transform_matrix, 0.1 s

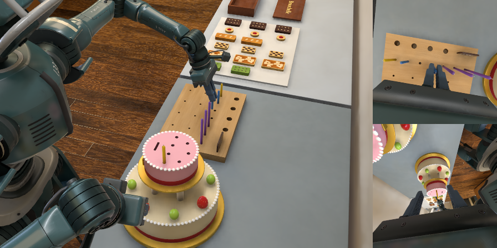R 379 -228 1193, 0 62 -79, -100 0 0, 60. L 453 427 975, 35 -6 -94, -17 -99 0, 7. Base. Camera 586 -682 1822, -15 74 -66, 98 20 0
right matrix: 0.000 -1.000 -0.002 0.379 -0.788 -0.001 0.615 -0.228 -0.615 0.002 -0.788 1.193; gripper: 0.060
left matrix: 0.923 -0.167 0.346 0.453 -0.157 -0.986 -0.058 0.427 0.350 -0.001 -0.937 0.975; gripper: 0.007
base: 0.000 0.000 0.000

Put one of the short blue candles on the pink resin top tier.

right matrix: -0.001 -1.000 0.001 0.379 -0.788 0.001 0.615 -0.228 -0.615 0.000 -0.788 1.193
left matrix: 0.922 -0.175 0.345 0.452 -0.165 -0.984 -0.060 0.415 0.350 -0.002 -0.937 1.025; gripper: 0.004
